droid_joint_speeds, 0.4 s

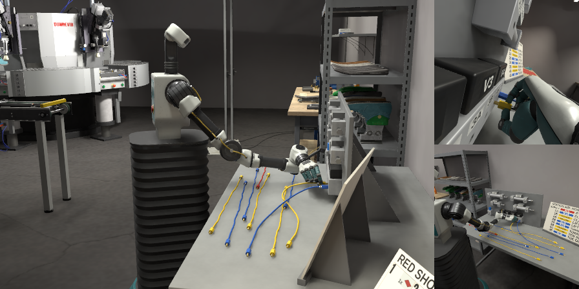R joints 36 14 45 -63 -80 120, 537 -543 58, 21 -61 -76, -34 -78 53, 3, tips 18 34 106, 18 59 108, 7 44 66, -10 42 58, -21 41 53. Torso joints 373. Base. Camera -256 -2205 651, 20 95 -22, 98 -21 -1

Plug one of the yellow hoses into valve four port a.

[0.05, 0.00, -0.08, -0.01, 0.02, 0.03, 1.00, 0.005, 0.040, -0.023, 0.009, -0.032, -0.023, 0.000, 0.000, 0.000, 0.000, 0.000, 0.000, -0.001, 0.000, 0.003, 0.000, 0.000, 0.000, 0.000]
